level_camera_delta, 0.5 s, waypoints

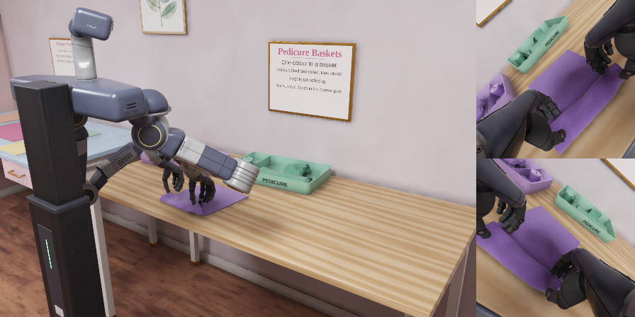R -171 691 1537, -11 99 -6, 58 11 80, 27, tips 15 25 125, 21 67 125, 4 68 125, -12 69 121, -27 71 109. L -285 691 1653, -6 99 -11, -82 -11 -56, 28, tips 15 -25 124, 21 -69 125, 4 -68 125, -13 -69 121, -28 -70 109. Base. Camera 751, -1 32 95, 100 2 0

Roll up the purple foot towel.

R491496492508500491501t500500500i499505501m500497499r500500501l499499500 L491495491509500491501t500500500m500500500r500501500l500500500 B500500500
